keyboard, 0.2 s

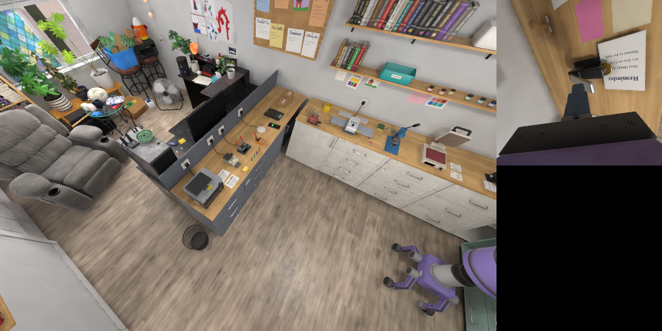R 2311 1220 722, 33 84 44, -50 54 -68, 0. Base. Camera 1501, 0 83 56, 100 0 0

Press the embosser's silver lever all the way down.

> w2
